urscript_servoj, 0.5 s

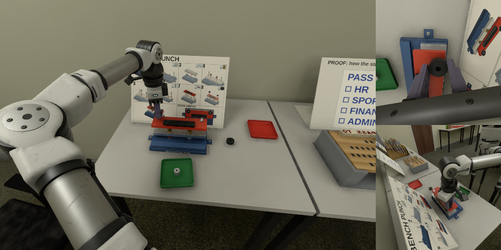R joints -59 110 92 81 69 92 -126, 792 165 118, 0 -1 -100, 97 25 0, 31. Torso joints 493. Base. Head 5 40. Camera 255 7 514, 76 6 -64, 8 -100 0
servoj([-1.0249, 1.9256, 1.5970, 1.4073, 1.2128, 1.5973, -2.2070])
rq_move(184)
set_torso([0.493])
set_base([0.000, 0.000, 0.0000])
set_head([0.0798, 0.6987])

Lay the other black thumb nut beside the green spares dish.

servoj([-1.1067, 1.9391, 1.5121, 1.4879, 1.2027, 1.6500, -1.9733])
rq_move(205)
set_base([0.000, 0.000, 0.0002])
set_head([0.0786, 0.6990])
